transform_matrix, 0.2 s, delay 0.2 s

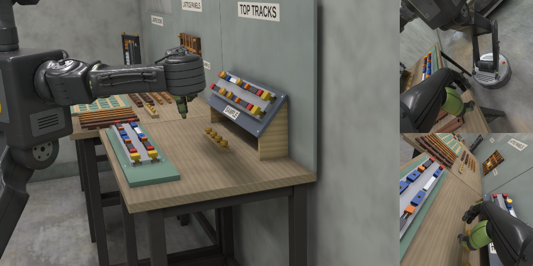R 446 -250 125, 13 -3 -99, 75 66 8, 33, tips 15 23 124, 23 71 125, 7 71 125, -9 41 66, -21 39 59. L 403 321 66, 0 0 -100, 66 75 0, 30, tips 15 -24 124, 24 -69 125, 6 -70 125, -10 -40 66, -21 -39 60. Base. Camera -781 -1276 516, 75 59 -28, 60 -80 -6
right matrix: -0.648 0.750 0.134 0.446 0.753 0.657 -0.031 -0.250 -0.112 0.081 -0.990 0.125; gripper: 0.033; thumb: 0.015 0.023 0.124; index: 0.023 0.071 0.125; middle: 0.007 0.071 0.125; ring: -0.009 0.041 0.066; little: -0.021 0.039 0.059
left matrix: -0.752 0.659 -0.001 0.403 0.659 0.752 0.001 0.321 0.001 0.000 -1.000 0.066; gripper: 0.030; thumb: 0.015 -0.024 0.124; index: 0.024 -0.069 0.125; middle: 0.006 -0.070 0.125; ring: -0.010 -0.040 0.066; little: -0.021 -0.039 0.060
base: 0.000 0.000 0.000

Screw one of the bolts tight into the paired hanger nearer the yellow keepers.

right matrix: -0.790 0.587 0.176 0.468 0.594 0.804 -0.016 -0.326 -0.151 0.092 -0.984 0.109; index: 0.024 0.070 0.125
left matrix: -0.752 0.659 -0.002 0.403 0.659 0.752 0.000 0.321 0.001 -0.001 -1.000 0.066
